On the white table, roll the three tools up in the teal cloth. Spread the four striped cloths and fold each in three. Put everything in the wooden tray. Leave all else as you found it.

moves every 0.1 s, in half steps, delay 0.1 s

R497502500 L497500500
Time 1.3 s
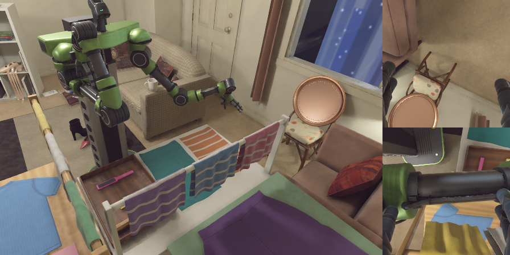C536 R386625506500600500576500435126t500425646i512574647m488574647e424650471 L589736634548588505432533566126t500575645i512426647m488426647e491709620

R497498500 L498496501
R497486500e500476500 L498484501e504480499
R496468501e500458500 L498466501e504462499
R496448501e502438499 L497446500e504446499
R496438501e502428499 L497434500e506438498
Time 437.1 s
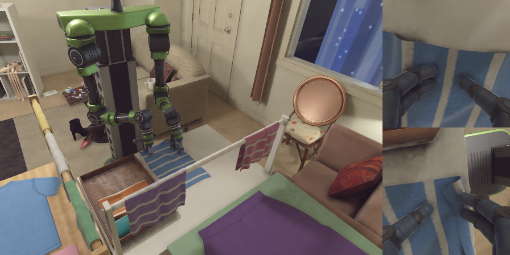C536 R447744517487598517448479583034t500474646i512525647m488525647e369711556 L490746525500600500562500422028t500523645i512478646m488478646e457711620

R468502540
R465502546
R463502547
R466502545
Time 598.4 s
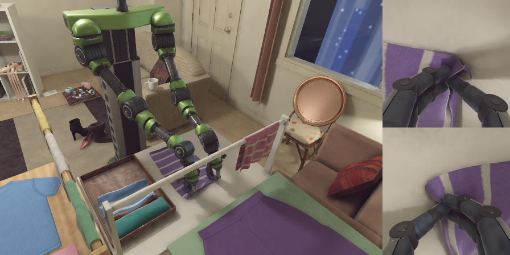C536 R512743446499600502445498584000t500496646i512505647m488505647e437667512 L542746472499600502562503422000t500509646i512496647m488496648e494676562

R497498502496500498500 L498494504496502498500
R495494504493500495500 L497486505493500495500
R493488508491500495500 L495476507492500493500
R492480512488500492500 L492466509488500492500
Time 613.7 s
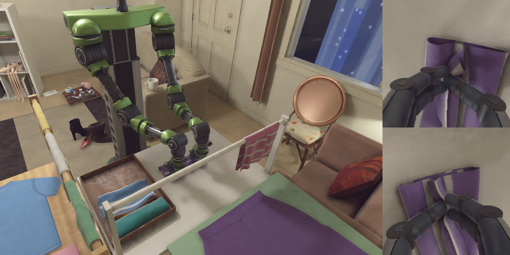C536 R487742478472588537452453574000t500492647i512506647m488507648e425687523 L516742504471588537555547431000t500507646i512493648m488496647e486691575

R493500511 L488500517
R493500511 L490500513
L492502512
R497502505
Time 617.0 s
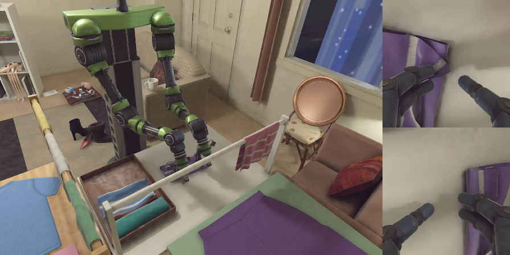C536 R500738460500600500445500583033t500474645i512524646m488524646e421691526 L529738488500600500562500422033t500526646i512476647m488476647e483695580

R483480521500498500500 L488480517
R475482533t500497500i500504500m500503500 L480482526t500503500i500497500m500496500
R465484546 L471486538m500497500
R456488558500498500500t500497500i500503500m500504500 L465488546t500503500i500497500m500496500
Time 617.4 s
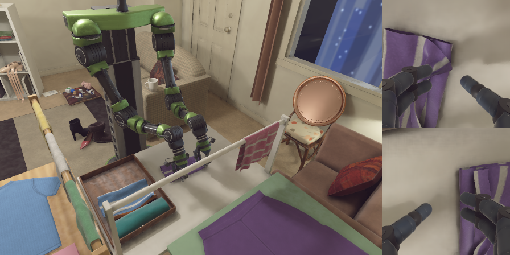C536 R497734465500600500444500583039t500471645i512528647m488527647e418694529 L526734491500600500562500422039t500529646i512473647m488472647e481697583

R446490571500498500500i500502500m500503500 L456490558m500498500
R435492582t500497500i500503500m500504500 L448490567t500503500i500496500m500497500
R426494597500496500500t500497500 L439492581
R418496606t500497500i500503500 L434494588500500500500t500503500i500497500m500497500
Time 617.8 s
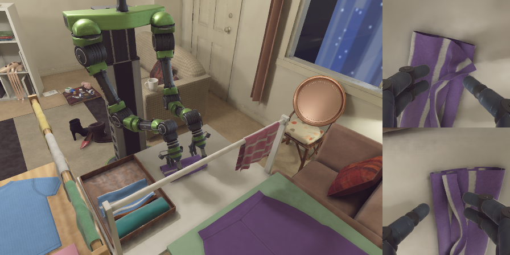C536 R489733475501600500443501582045t500469645i512530647m488531647e411700535 L520733499500600500562500422045t500531646i512470647m488470647e478701589

R423498599 L438498585m500498500
R435498585i500501500m500501500 L448500572
R457500555 L465502549
hold
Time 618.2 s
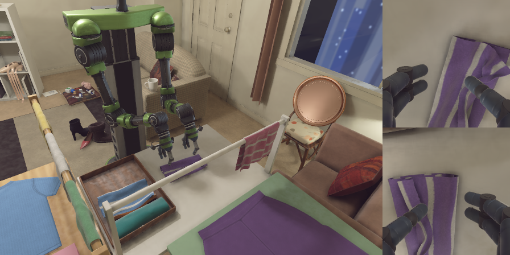C536 R477732491501600499442501582049t500467645i512532647m488532647e396707547 L510732513501600499562499422049t500534646i512468647m488468647e471707603

hold
hold
hold
hold
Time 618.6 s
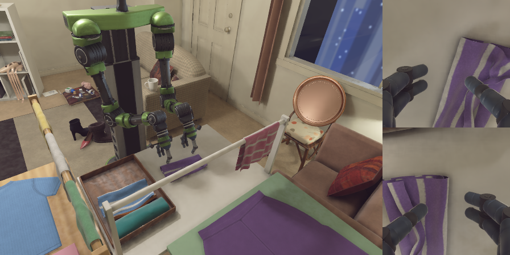C536 R476732492500600500442500582049t500466645i512532647m488532647e396708548 L509732514500600500562500422049t500534646i512468647m488468647e470708604

R502502499t500502500i500498500m500498500 L499502496t500499500i500501500m500501500
R508506497502500499500t500506499i500496499m500496499 L501506489498498501500t500496500i500504500m500504500
R514512492500500497500t500501500i500499500m500499500 L503510478497496502500t500496499i500503499m500503499
R518514488502500496500t500504500i500497500m500497500 L505514471494494502500t500497500i500503500m500503500
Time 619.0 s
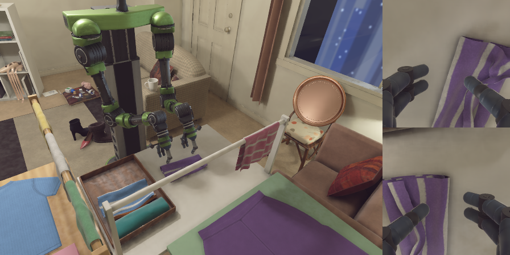C536 R477733491501600500442500582043t500470645i512530646m488530646e396707547 L509733512500600500563500422044t500531646i512470647m488470647e471707603

R520518487501500494500 L505516468494494502500t500498500m500502500
R520518487501500494500t500502500i500499500m500499500 L505518468494494502500t500495499i500504499m500504499
R518518488501500494500t500505499i500496499m500496499 L504518469492492503500t500495500i500505500m500505500
R517518489501500494500t500504500i500496500m500496500 L503518472492492503500t500498500i500501500m500501500
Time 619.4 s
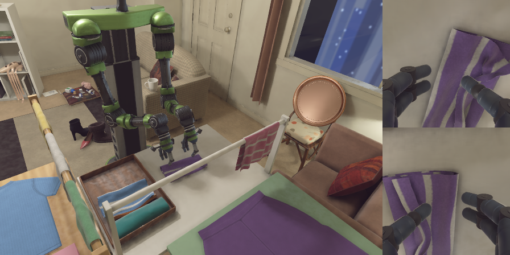C536 R480735489503600501442501582038t500473645i512528646m488528646e398707546 L510735507498600496566498425035t500526645i512474646m488474646e471706600

R515518490502500493500t500504501 L503518478492492503500t500496499i500503500m500503500
R512520493501500494500t500503501i500497501m500497501 L502520480494494502500t500496500i500504500m500504500
R511520494501500494500t500504500i500496500m500496500 L502520486494494502500
R508520497501500494500t500505500i500496500m500496500 L501520489494494502500t500497501i500504501m500504501
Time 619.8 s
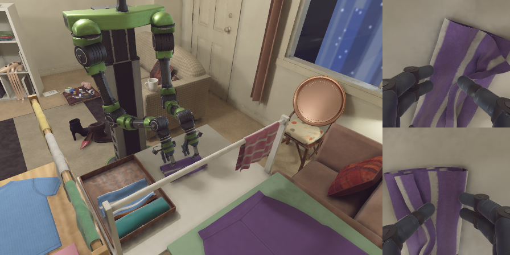C536 R483738487506600502442502582029t500478646i512523647m488524647e398707545 L511738503497600493569497427028t500522645i512477646m488477646e472706599

R504520499501500494500i500495500m500495500 L501522494495494504500t500496500i500504500m500504500
R500522500501500494500t500503500i500495500m500495500 L499522498495494504500t500496500i500505500m500505500
R498524501i500496500m500495500 L498524501t500498500i500502500m500502500
R497526502t500504499i500499500m500499500 L497526502497498500500t500496499i500504499m500504499
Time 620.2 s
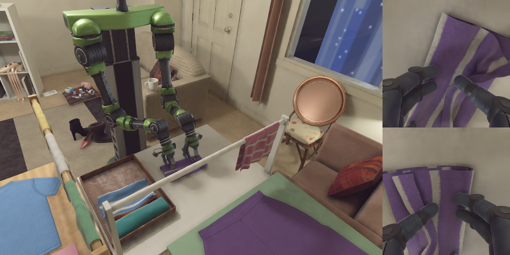C536 R483742487509600502442503582019t500482645i512518646m488518646e397707546 L511742502495599490571497430019t500518645i512482647m488482647e472706600

R498524504t500501500i500498500m500498500 L497524502t500499500i500501500m500501500
R498522504t500501500i500499500m500499500 L497522502t500498500i500502500m500502500
Rt500499500m500499500 Lt500500501
R498510501t500497500i500502500m500503500 Lt500503500i500498500m500498500
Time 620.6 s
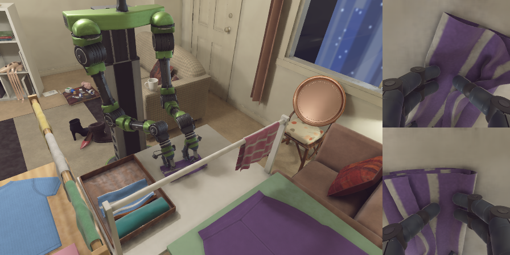C536 R483745487509600502442504582016t500483645i512517646m488516646e396707546 L511745502495599490571496430015t500517645i512484646m488484646e471707601

R500506500t500496500i500503500m500504500 L500504500t500505500i500496500m500496500
Rt500495500i500504500m500505500 L502504499i500495500m500495500
R500502497t500495500i500505500m500507501 L503504498t500505501i500493501m500493501
R502502496t500496500i500506500m500508501 L503504498501500502500t500504500i500493501m500492501
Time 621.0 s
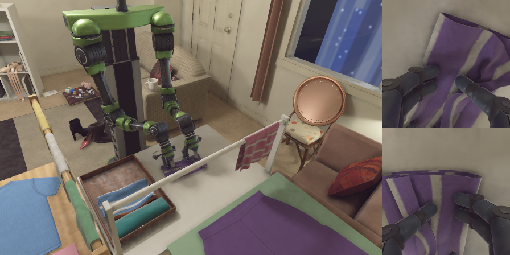C536 R483745487509600502442504582025t500478645i512520646m488520646e396707546 L511745502495599490571496430025t500522645i512480646m488480646e472707600

R503502495t500496500i500507500m500509501 L503502498t500505500i500491501m500491501
R503502495t500496500i500507500m500509500 L505502496i500492501m500492501
R503502495t500496500i500508500m500509500 L505502496t500504500i500491500m500492500
R505502493501500502500t500495500i500508500m500509500 L506502495t500504500i500491500m500492500
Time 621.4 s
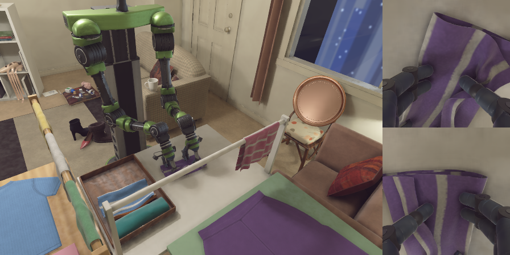C536 R484745486509600502442503582038t500473645i512528646m488529646e397707546 L512745501495599490571497430038t500527645i512473646m488471647e472706599

R505500493t500496500i500508500m500508500 L506504495t500505500i500491500m500493499
R505500493t500495500i500509501m500508500 L506502495500500500500t500505500i500491500m500493499
R505502493t500496500 L506502495t500504500i500492500
R505502493t500495500i500507500m500506500 L506502495t500505500i500491500m500495500
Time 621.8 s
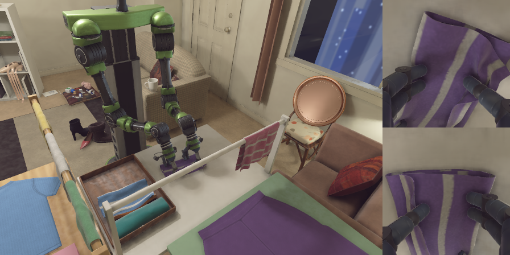C536 R485745485509600503442502582052t500468645i512536647m488537646e399706544 L513745500494599491571497430051t500532645i512464646m488464646e473706598

R505502493t500496500i500505500 L507502492500500500500m500500501
R505502493t500495500i500506500m500505500 L507502492t500505500i500493501m500500501
R504502492i500504500m500503500 L505502493
R504502492500500500500i500502500m500501500 L506502495501500502500i500497501
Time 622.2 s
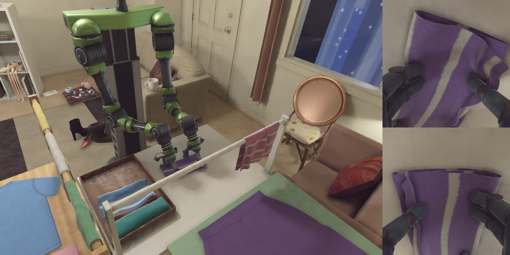C536 R486745484509600503442502582062t500463645i512542646m488542646e400706544 L514745499494599491571498430060t500537645i512458646m488462647e474705596

R503502495t500501500i500502500m500501500 Li500499501
Rt500505499i500496500m500497500 L502502499500500500500i500501500
Rt500508499i500493500m500494500 Lt500499500i500499500m500501500
Rt500508499i500492500m500492500 Lt500495500i500503500m500504500
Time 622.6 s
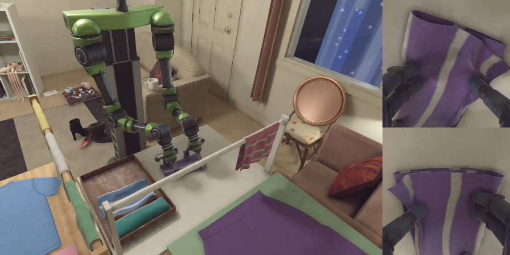C536 R486745483508600503442502582056t500467645i512540646m488540646e400706543 L515745499494599492571499430062t500538645i512456647m488462647e474705596

Ri500493500 Lt500492499i500506500m500506499
Rt500503500i500495500m500496500 Lt500491499i500508500m500507499
Rm500497500 Lt500507500i500503500m500495500
R502502499t500498501i500499500m500500501 L502504499
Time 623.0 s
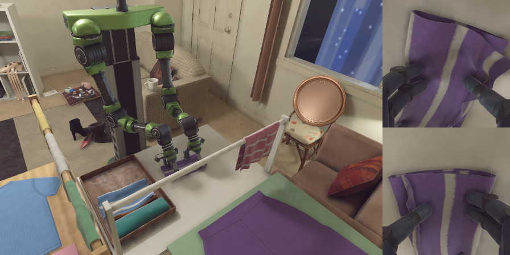C536 R486745483508600503442502582045t500472644i512534646m488534646e400706543 L514745499494599492571498430051t500532645i512461647m488467646e474705596

R502502496t500494501i500501500m500501500 L502504496t500507501i500503500m500495501
R503502495t500485501i500508500m500509500 L505502493500500500500t500507500i500497500m500493500
R503502495501500502500t500493500i500502500m500502500 L505502493t500504500
R503502495t500489500i500509500m500508500 L506502495t500506500i500494500m500490500
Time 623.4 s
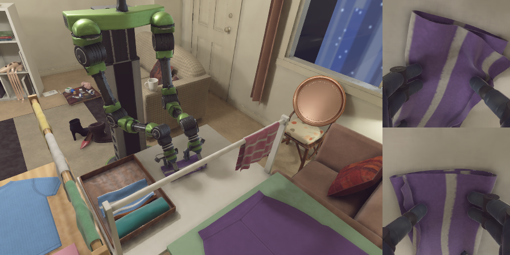C536 R487745482508600503442502582060t500462645i512538646m488538647e401705542 L515745498494599492571499430066t500542645i512458647m488459647e475704595

R505502493t500496500i500505500m500503500 L506504495m500492500
R505502493t500489500i500512500m500509500 L506502495t500505500i500494500m500490499
R505500493t500496500i500508500m500504500 L505502493500500500500t500504500i500494500m500492499
R505502493t500493500i500512500m500508500 L505502493t500505500i500493500m500491499
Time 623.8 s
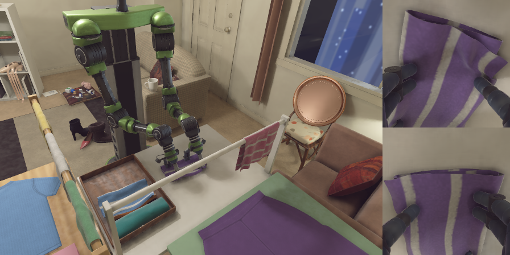C536 R488745481508600504442501582075t500454645i512547646m488544647e403704541 L516745497494599492571499430079t500547646i512452646m488450646e475704593

R504502492t500496500m500505500 L505502493t500505500i500493500m500493500
R504502492t500493500i500511499m500507500 L506502495t500505500i500493500m500498501
R503502495 L506502495t500506500i500492500
R503502495t500494500i500508499m500506500 L505502496500500500500i500493500
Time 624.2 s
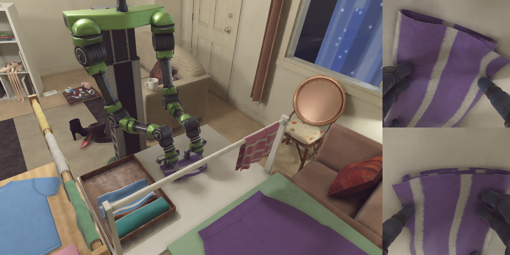C536 R489745480508600504442501582090t500447646i512557646m488551647e404704540 L517745496493599492571499430091t500553646i512444647m488444647e476703592

R503500495t500495500i500506500m500505500 L505502496t500507500i500492499m500498500
R503500495t500495500i500506500m500505500 L505502496
R503500495502500499500t500495500i500505500m500505500 L505502496t500505500i500494499m500495500
R503502495t500496500i500499501m500504500 L505502496
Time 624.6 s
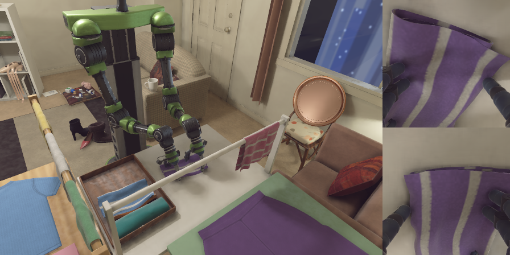C536 R489745479508600504442501582103t500441646i512565646m488557647e404704540 L518745495493599492571500430103t500559646i512437646m488442647e477702591

Rt500495500m500505500 Lt500504500i500496500m500496500
R503500498t500497500 L503500498
R502498499t500497500i500499500 L502498499m500498500
R502492499497500500500t500499500 L502492499
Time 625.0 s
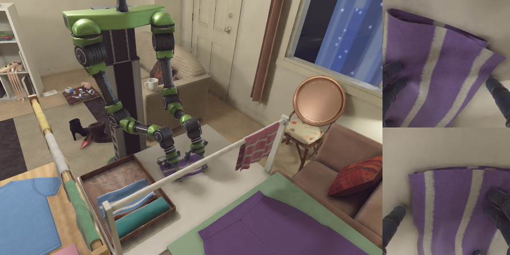C536 R490745478508600505442501582109t500437646i512563647m488562647e405703539 L519745494493599492571499430110t500563646i512433646m488438647e477702591

R500484500t500501500 L500484500499500498500i500501501
R498478501t500505501i500497501m500498501 L500478500498500497500t500497500i500505501m500503500
R498478504497500500500t500503500i500497500m500498500 L498476501499502496500
R495480507497500502500t500502500m500499500 L497478505502506496500i500506500
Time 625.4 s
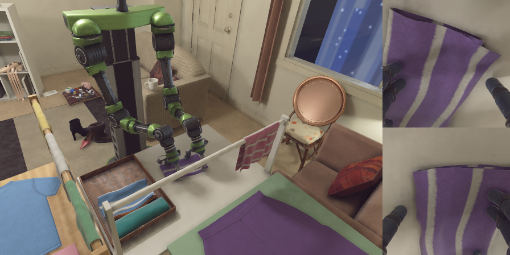C536 R490742478508600503442502582105t500439646i512561647m488561647e405703539 L519742494494599491571498430106t500561646i512437647m488440647e477702591

R492482509497500505500t500504500i500496500m500496500 L495482509505508496500t500499500i500502500
R487482513t500502500i500497500m500497500 L494482515505508496500t500495501i500504501m500504501
R482484516498500507500t500504500i500495500 L492484522506508495500t500496500i500505500m500505500
R479484522m500497500 L491484527506508495500
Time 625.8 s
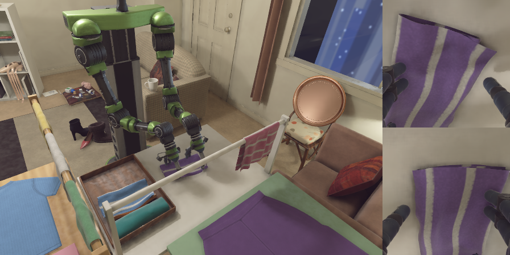C536 R488739479506600502442502582098t500442646i512557647m488558647e405704540 L518739496496600494568498427098t500557646i512441647m488443647e476702591

R476486524498500507500t500504500i500495500 L489486532506508495500t500498499i500504499m500503499
R472486530498500507500t500503500m500497500 L487488538506508495500t500497500i500505500m500503500
R469488532498500507500t500504500i500496500m500497500 L487490541506508495500t500499500i500502500m500501500
R472492530m500497500 L487490538505508496500t500494500i500505500m500505500
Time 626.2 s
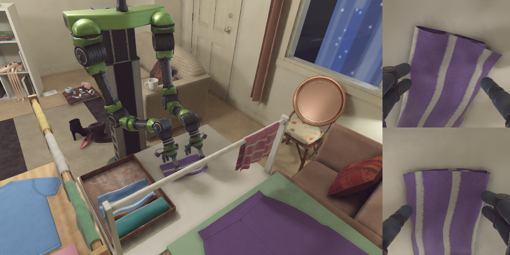C536 R484737483502600500442501582090t500447646i512552647m488555647e402705543 L517737502499600498564499423091t500555646i512447647m488447647e475704595

R476494524498500504500m500497500 L489494532506506498500t500500499i500501500m500501500
R484498515t500500499m500501500 L491498520t500496500i500504500m500503500
Rt500504500i500496500m500498500 L496500511t500499500i500501500m500501500
Rt500500499i500499500 Lt500499500
